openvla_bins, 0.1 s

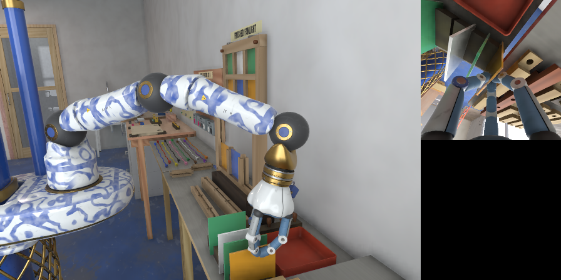R 99 225 594, -20 96 18, 29 23 -93, 0, tips 0 -9 146, 5 5 146, -5 5 144. Base. Camera 1263, -4 -97 -22

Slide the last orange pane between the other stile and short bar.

128 121 127 128 128 128 66 128 128 128 128 128 128 128 128 128 128 128 128
